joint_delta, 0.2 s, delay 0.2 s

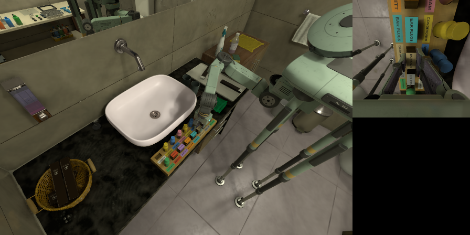R joints -12 102 -86 116 -77 89 26, 367 412 61, 0 -1 -100, 98 21 -1, 20. Torso joints 616. Base. Camera 38 905 864, 46 -42 -78, -60 -80 7

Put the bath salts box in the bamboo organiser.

R499499496501496498500495 B500500500
